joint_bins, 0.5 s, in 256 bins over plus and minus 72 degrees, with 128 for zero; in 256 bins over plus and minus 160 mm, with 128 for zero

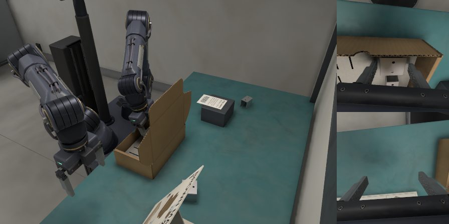R joints 4 -1 -18 86 -19 88 -23, 341 -440 157, 0 0 -100, 0 100 0, 110. L joints -65 35 -7 97 -23 69 69, 321 -90 52, 21 16 -96, -1 99 16, 66. Torso joints 425. Base. Camera 800 -728 724, -42 69 -59, 86 50 -4

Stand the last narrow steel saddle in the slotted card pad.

128 128 128 128 128 128 128 255 125 114 127 119 129 150 128 135 128 128 128 128
